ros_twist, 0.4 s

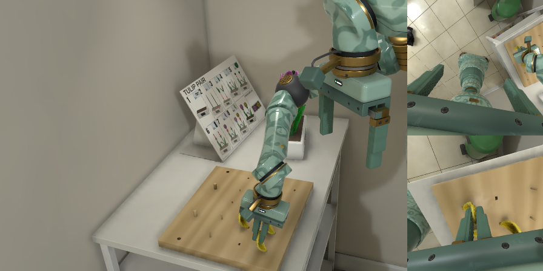R 485 -211 69, 13 -13 -98, 69 -70 18, 7. L 446 64 471, 0 0 -100, 0 -100 0, 110. Base. Camera 826 552 817, -25 -85 -47, -94 33 -10

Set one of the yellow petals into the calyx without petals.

right_twist: {linear: {x: -0.012, y: -0.016, z: 0.112}, angular: {x: 0.02, y: -0.01, z: -0.11}}
right_gripper: {position: 0.005}
left_twist: {linear: {x: 0.000, y: 0.000, z: 0.000}, angular: {x: 0.00, y: 0.00, z: 0.00}}
left_gripper: {position: 0.110}
cmd_vel: {linear: {x: 0.000, y: 0.000}, angular: {z: 0.000}}
